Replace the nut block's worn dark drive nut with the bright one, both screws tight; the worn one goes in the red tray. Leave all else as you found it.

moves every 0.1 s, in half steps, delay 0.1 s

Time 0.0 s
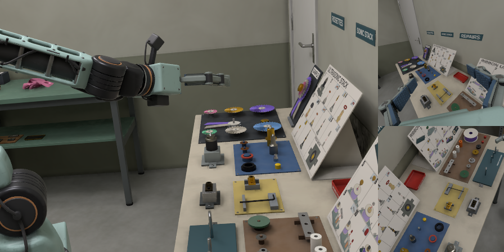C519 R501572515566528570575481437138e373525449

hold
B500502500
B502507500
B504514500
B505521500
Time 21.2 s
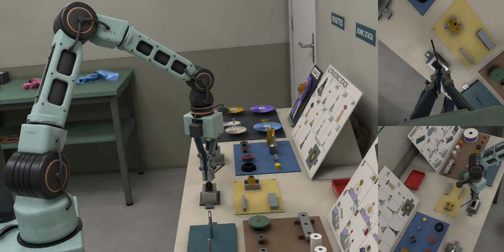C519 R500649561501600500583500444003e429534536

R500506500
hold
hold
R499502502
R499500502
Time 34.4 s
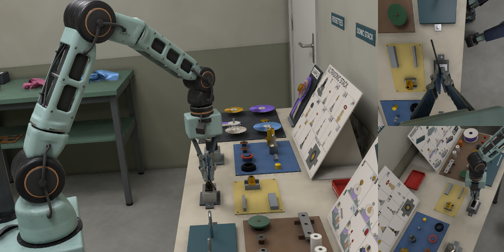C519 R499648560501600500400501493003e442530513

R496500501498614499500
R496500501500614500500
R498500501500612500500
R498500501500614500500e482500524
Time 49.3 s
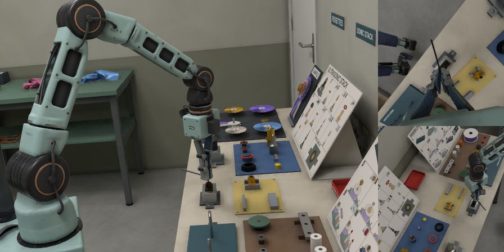C519 R498648561500600500577500564003e434530525

R502502501501590498500
R502502501500562500500
R502502501500534500500
R500500500500512500500
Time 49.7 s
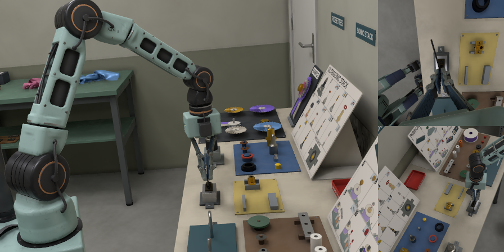C519 R499648561500600500599500513003e433531527

R500500500
hold
hold
R500502500
hold
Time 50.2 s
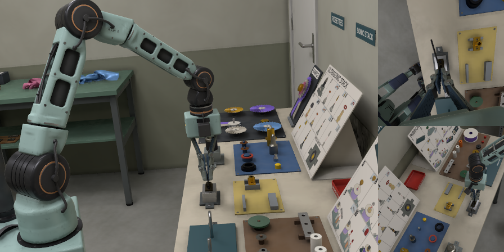C519 R499648561500600500600500508003e433531527

R499506502
R499506502500496500500
R498506499500474500500
R499502498500446500500
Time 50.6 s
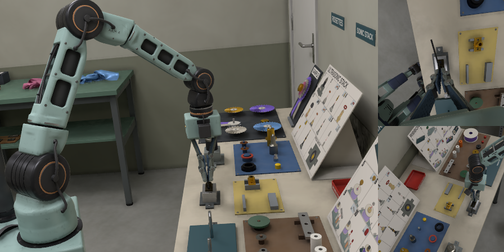C519 R499649562501600500599499516003e433531527

R497502497500416500500
R497502497499392502500
R497502495499384502500
R499502496499382502500
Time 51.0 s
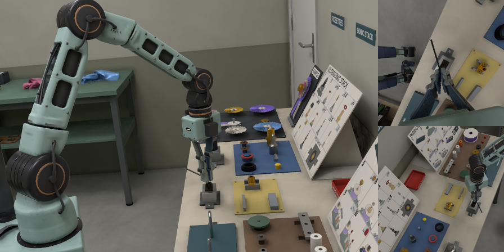C519 R498649561501600500571500571003e435530524

R499502496499382502500
R501502496499384502500
R502502494500384500500
R502502494500382500500
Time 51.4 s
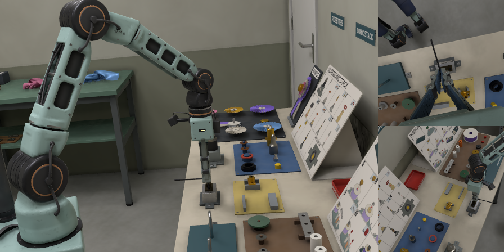C519 R498649560501600500478500598003e439530519

R503502497500382500500
R505502497499382502500
R504502499500382500500
R504502499500382500500
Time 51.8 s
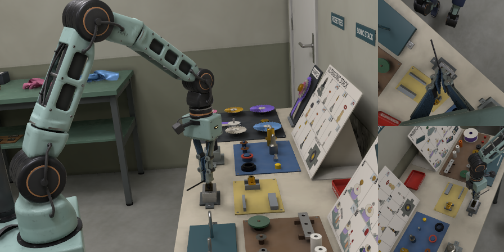C519 R499649560500600500415500553003e441530515

R504502501500384500500e512504489
R506502502500382500500
R503502503500382500500
R503502503500380500500
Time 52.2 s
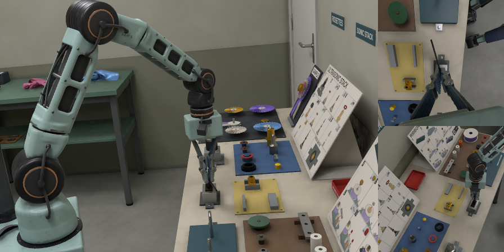C519 R499649560501600500409500458003e445531511

R503502503502382501500
R503502505502380501500
R501502504502380501500
R501502504500384500500
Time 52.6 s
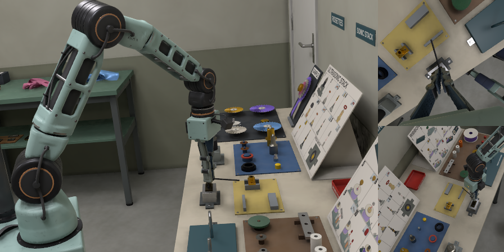C519 R500649560500600500466500406003e448532507

R499502504502382501500
R499500504502386501500
R497500503502410501500
R498500501500436500500
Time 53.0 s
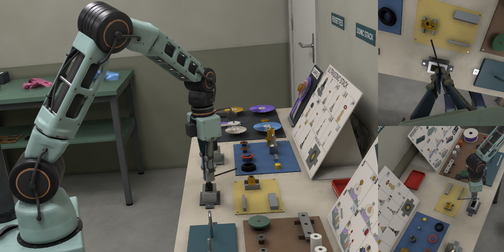C519 R500649561500600500549500413003e452533503

R499500502500466500500
hold
hold
R500496500502506501500
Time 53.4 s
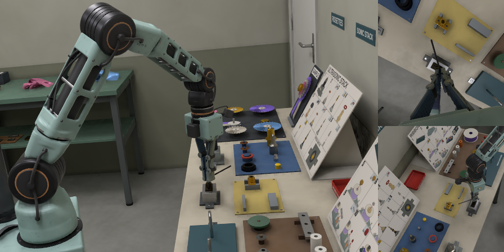C519 R499649561500600500566500425003e454534501

R500490500500518500500
R500490500500548500500
R501496498500578500500
R501498496500598500500
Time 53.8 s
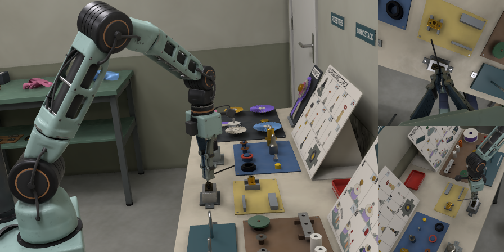C519 R499648561500600501545501411003e452533501

R501498496498608499500
R501500498498612499500
R501500498500614500500
R499500496500614500500
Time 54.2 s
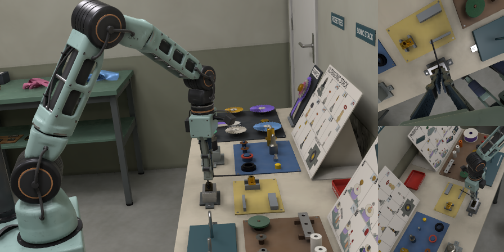C519 R500648560500600500456501410003e447531507

R499500496500614500500
R499500498498614499500
R497500497498614499500
R496500499500616500500
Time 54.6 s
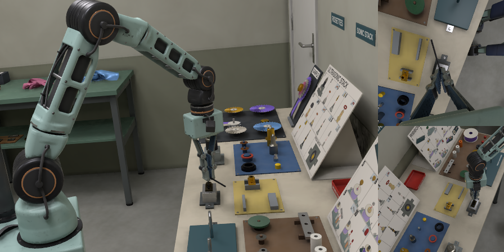C519 R499648560501600500407501464003e444530510

R496500499500616500500
R496500501500614500500
R496500501500614500500
R498500501500614500500
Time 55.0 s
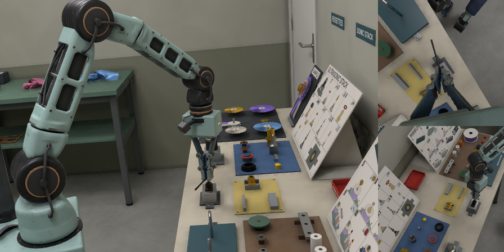C519 R499648560501600500413500549003e441529514

R498500501500614500500
R497500503498614499500
R499500504498614499500
R499500504500612500500
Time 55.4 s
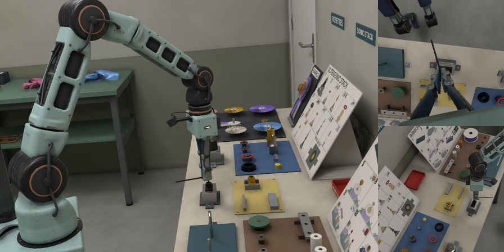C519 R498647560501600500479501598003e438529517

R499500502500616500500
R501500502500614500500
R501500504500616500500
R501500502500614500500
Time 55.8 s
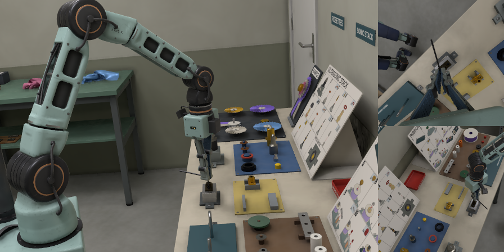C519 R498648561500600500561500579003e436530522

R501500502499610498500
R503502503498590499500
R502502501500564500500
R502502499500534500500
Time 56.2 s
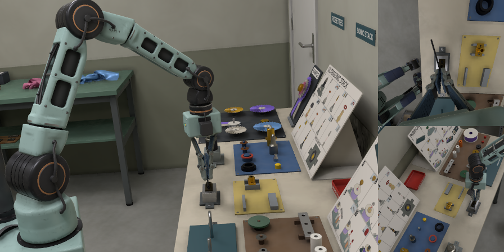C519 R499648561500600500598500518003e434531526

hold
hold
R500502500500500500500
R499502502
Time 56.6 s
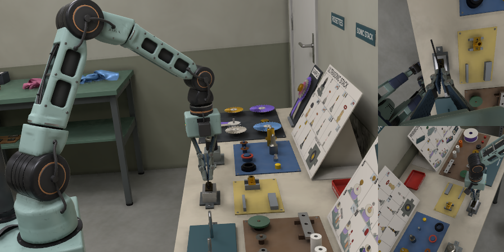C519 R499648561500600500600500508003e434531526

R499506502
R500506500500496500500
R498506499500474500500
R499504498502446501500
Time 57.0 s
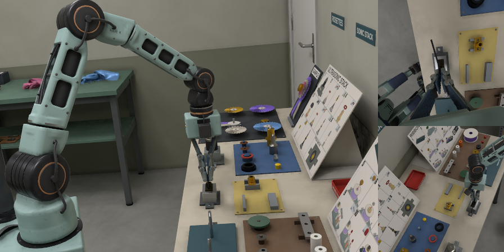C519 R499649562500600500599500511003e434531527

R497502497502418501500
R497502497500400500500
R497502497500394500500
R499502496499392502500
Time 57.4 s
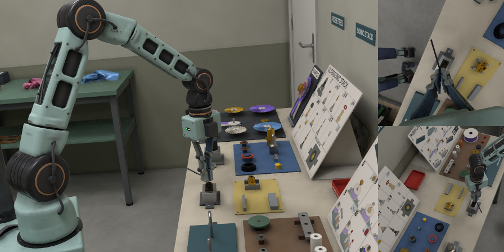C519 R498649561501600500572499569003e435530523

R499502496499392502500
R501502496499392502500
R501502496500390500500
R501502496500390500500
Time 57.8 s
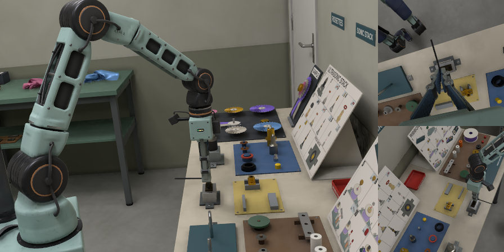C519 R498649560500600500499500600003e438530519

R503502497500392500500
R503502497500390500500
R505502497500392500500e509502490
R504502499500392500500
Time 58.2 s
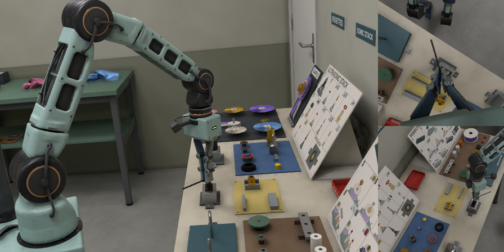C519 R498649560501600500420500560003e441530515

R504502499500390500500
R504502501500392500500
R504502501500392500500
R504502501500392500500
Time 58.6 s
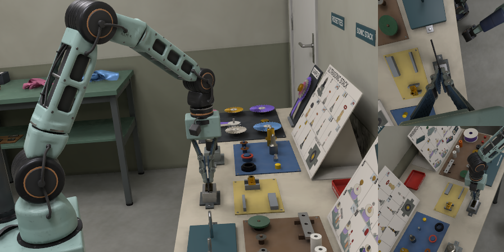C519 R499649560500600500400500491003e443530512

R503502503500392500500
R503502503500390500500
R503502505502390501500
R501502504502392501500
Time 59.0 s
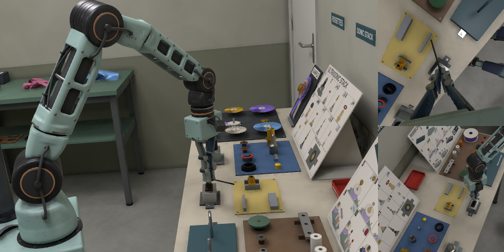C519 R500649560500600500447500415003e448532507

R501502504502394501500
R499502504502392501500
R499502504502390501500
R497502503500394500500
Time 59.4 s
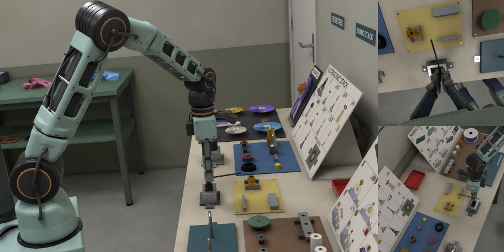C519 R500649561500600500516500401003e450533504

R499502502500414500500
R499500502500438500500
R500500500502468501500
hold
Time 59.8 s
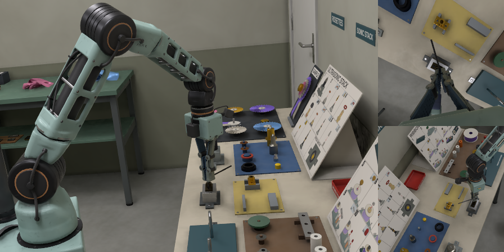C519 R499649561500600500567500426003e454534500

hold
hold
R499496502
R500492500
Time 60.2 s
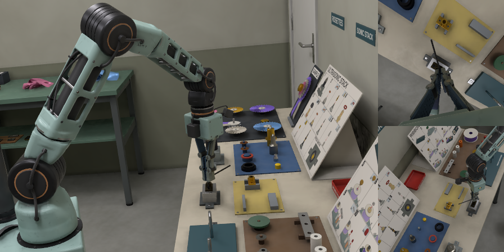C519 R499649561500600501568501427003e454534499

R500490500
R500492500500504500500
R500492500498530499500
R501492498498562499500
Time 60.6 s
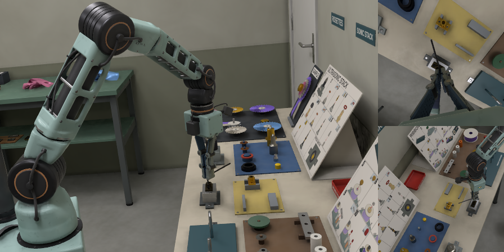C519 R499647561500600500561500421003e453533500

R502494499500588500500
R502498499500604500500
R501500496500610500500
R499500496500614500500
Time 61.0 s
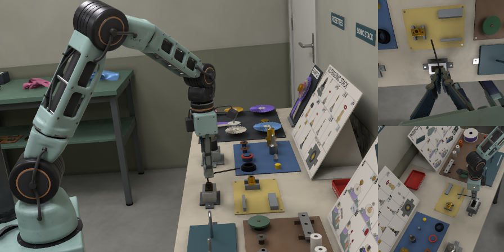C519 R500646561500600500502500400003e450532503

R499500498500612500500
R499500502500612500500
R499500504498614499500
R499500504498614499500
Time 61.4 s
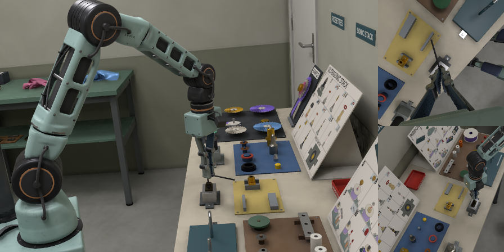C519 R500646561501600500426501432003e446530507

R498500506500616500500
R496500505500614500500
R496500507500614500500
R497500510500614500500
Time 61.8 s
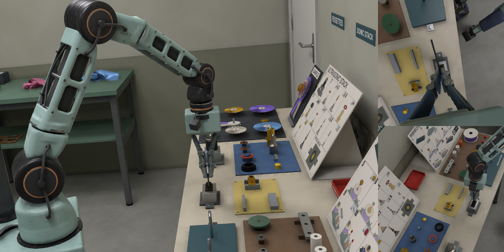C519 R499646562500600500401500511003e443530512

R498500512500616500500
R498500512500616500500
R498500512498614499500
R498500512500612500500
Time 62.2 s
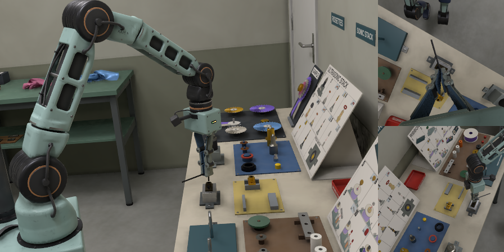C519 R499646564500600500444500583003e440530517

R498500512500614500500
R499500510500614500500
R499500510498612499500
R501500511500614500500
